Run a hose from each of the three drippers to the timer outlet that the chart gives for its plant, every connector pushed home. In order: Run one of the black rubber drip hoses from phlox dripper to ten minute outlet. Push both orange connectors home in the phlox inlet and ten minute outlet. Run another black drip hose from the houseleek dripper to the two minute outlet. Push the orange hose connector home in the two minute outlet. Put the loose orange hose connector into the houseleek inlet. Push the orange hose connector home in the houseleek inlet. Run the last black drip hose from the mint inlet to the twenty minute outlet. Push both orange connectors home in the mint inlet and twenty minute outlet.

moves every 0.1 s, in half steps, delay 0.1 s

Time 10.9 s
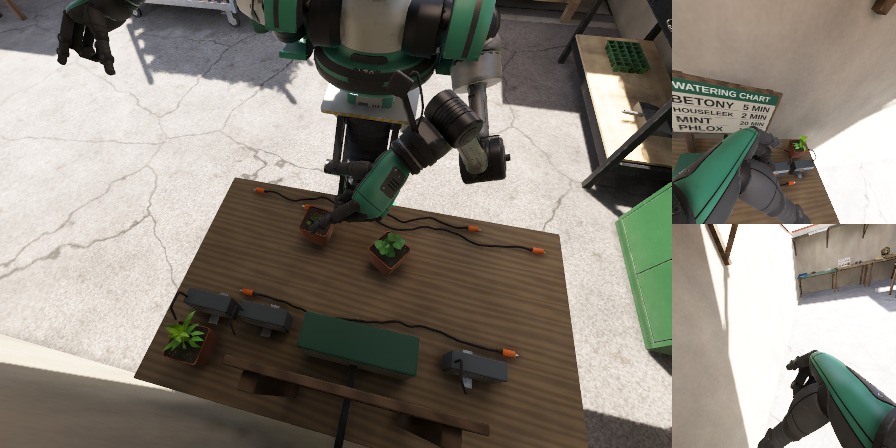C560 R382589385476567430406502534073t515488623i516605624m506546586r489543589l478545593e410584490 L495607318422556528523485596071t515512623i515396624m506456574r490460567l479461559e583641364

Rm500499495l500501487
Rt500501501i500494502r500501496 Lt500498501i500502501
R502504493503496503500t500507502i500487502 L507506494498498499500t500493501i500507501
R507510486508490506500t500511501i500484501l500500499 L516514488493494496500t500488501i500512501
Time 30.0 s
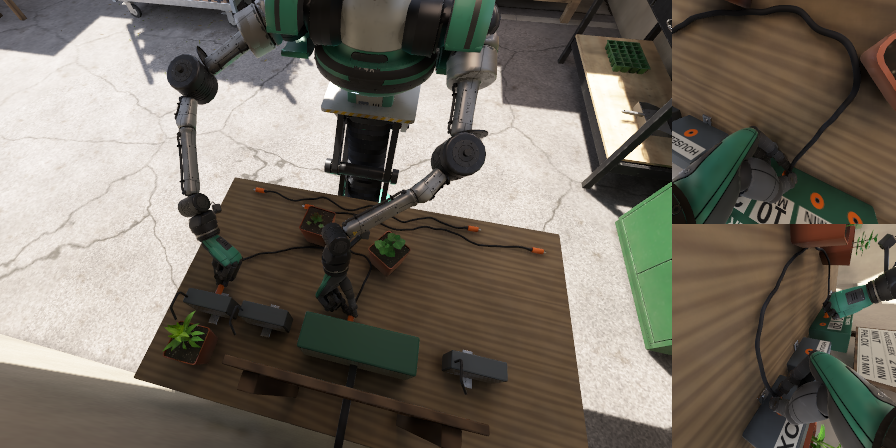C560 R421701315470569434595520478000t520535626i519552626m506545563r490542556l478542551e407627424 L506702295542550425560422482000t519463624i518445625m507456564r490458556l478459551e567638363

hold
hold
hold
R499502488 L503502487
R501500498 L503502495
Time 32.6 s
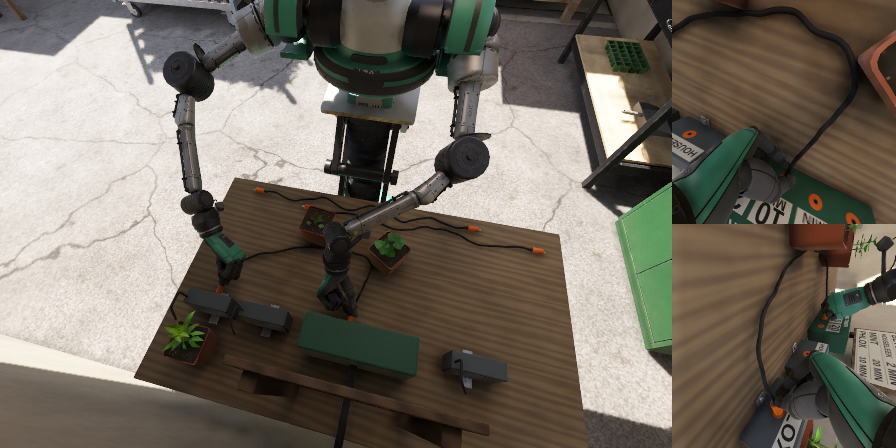C560 R423700316470567433595520477000t513542625i517551626m506544570r490541562l479540556e405625427 L506703295542550424560422482000t516463624i517445625m507455563r490457556l478459551e570638363

Rt503503499i501498500m500500497r500501498l500501498
Rt502501499i500502500m500500501r500500501l500500501
Rt502502499m500500504r500499503l500499503
Rt502506498i501496499m500500503r500499503l500499502
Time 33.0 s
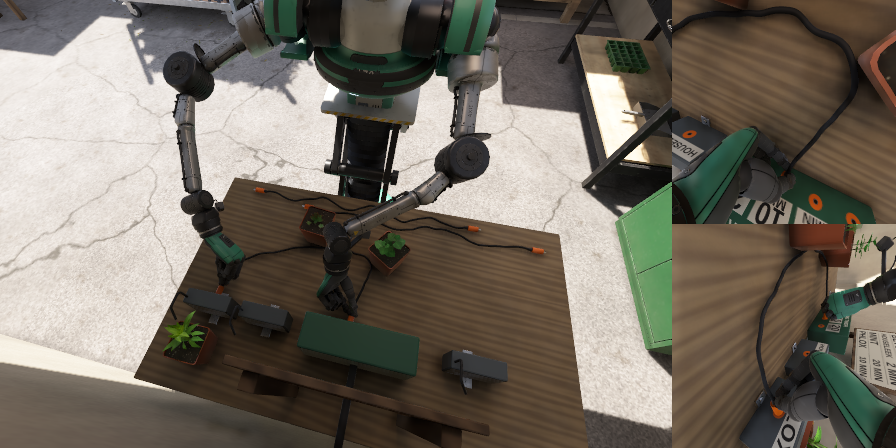C560 R423700316470567433595520477000t513540625i517551626m506544567r490541560l479540554e405625427 L506703295542550424560422482000t516463624i517445625m507455563r490457556l478459551e570638363

Ri501496499r500500501
R500498500t502500499i500501500 Lt500493497i500507497m500500502r500501502l500501501
R500498498t502488500i499512501m500500502r500500502l501500502 L499500502t499505499i498494499m500502504r500502506l500501503
R500496500t502482500i498522501m500500504 L499498502t499513500i498485500m500501507r500501506l500501505
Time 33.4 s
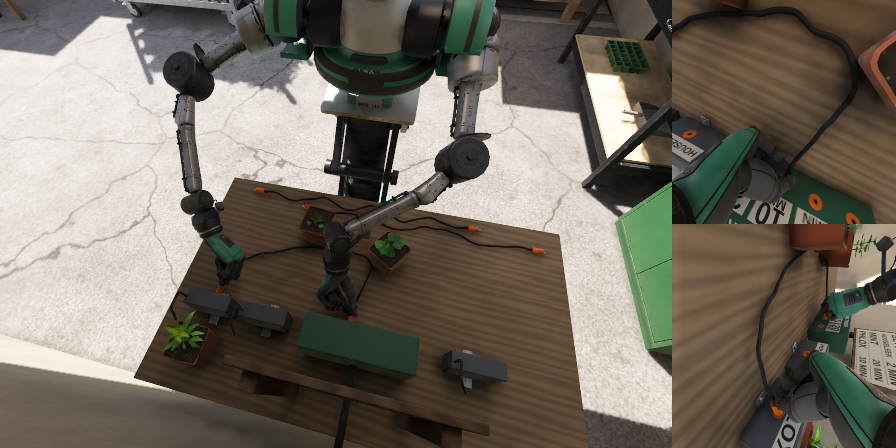C560 R423700316470567433595520477000t513540624i518550625m506544571r490541563l478539557e405625427 L506703295542550424560422482000t516463624i517445625m507455563r490457556l478459551e570638363

R502494501t501484500i498522501l500500502 L497496503t499514500i498484500m500501505r500502508l501501504
R502492508500504500500i499512498r500500502 L503490503500494502500i499489501r500501505
R505490511498506499500l500500501 L509486502503488503500t500504500m500500502r500501503l500500502
R507488519498510499500t500499500 L519480502503482505500m500500502r500500501l500500502
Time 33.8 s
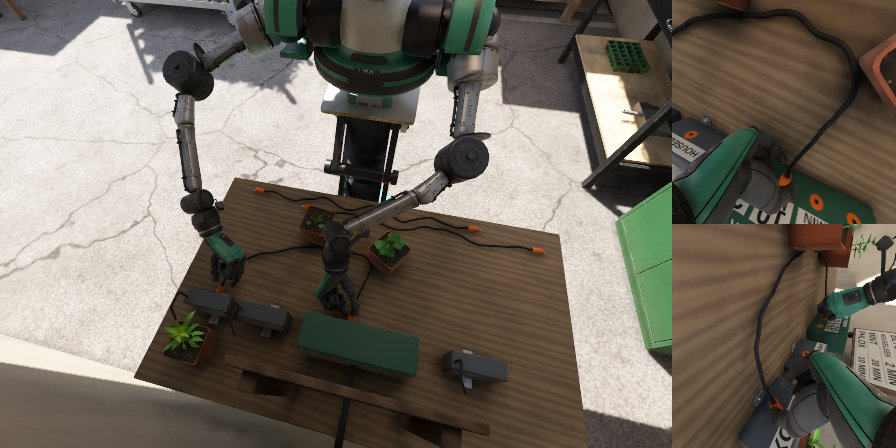C560 R423699317469567433595520477020t515523624i516571626m506544574r490540565l478539559e405625427 L506702296543550425560422483019t515477624i515429625m507457570r490460565l479460556e570638363

R508486525498512499500i499500500 L528476504504478507500
R510484531496516499500 L536470506504472509500i500501500m499500502l500500502
R511486536495516497500 L540468505505468511500m499500502
R514488540495518497500t500501500 L550464504505466511500i501509499m500500502l501500501
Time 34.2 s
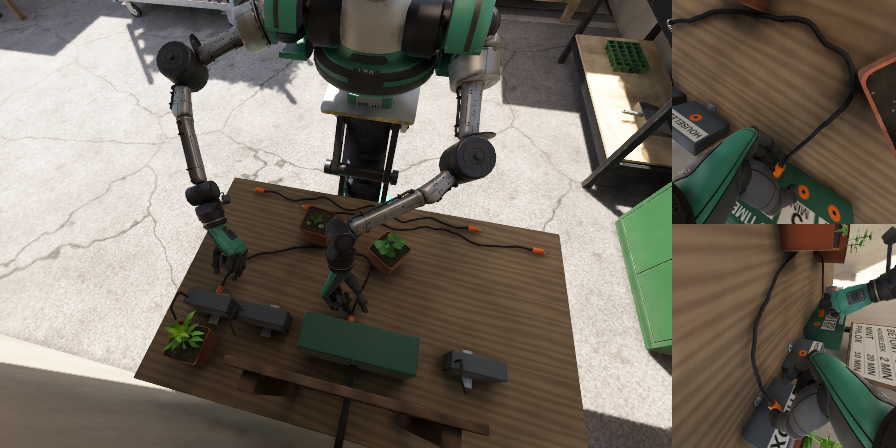C560 R424697321464566434593519468021t515522624i515572626m506544574r490540566l479539560e402620431 L511698297550555433566426490024t515478624i514421626m507457572r490460566l478460558e573638362

R513490544497522497500 L561460506503464512500i503518498l501501501
R513490546496524499500 L571458505501462514500i504528498m500500501
R512488549494526499500 L578456506499460515500i506540499
R512488550494526501500 L587456510499460515500i507552499
